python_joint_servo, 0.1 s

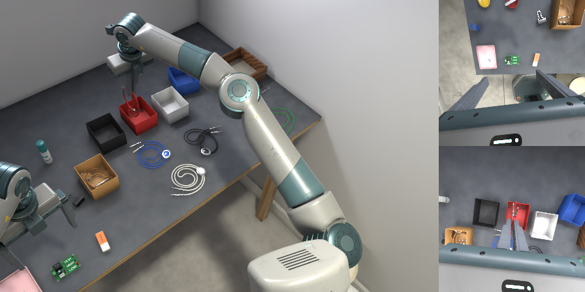R joints 114 17 -115 37 -66 88 26, 837 -265 178, 19 -1 -98, -16 -99 -2, 7. L joints 118 39 -91 98 -66 103 -118, 568 208 201, 0 0 -100, 0 -100 0, 128. Torso joints 546. Camera 70 247 1056, 37 -49 -79, -74 -66 6
right.servo_j([1.991, 0.289, -2.003, 0.639, -1.157, 1.535, 0.457])
right.gripper.move(0.007)
left.servo_j([2.054, 0.674, -1.590, 1.718, -1.152, 1.789, -2.053])
left.gripper.move(0.128)
torso.move(0.546)

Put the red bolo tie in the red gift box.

right.servo_j([1.925, 0.290, -2.004, 0.646, -1.159, 1.514, 0.454])
right.gripper.move(0.006)
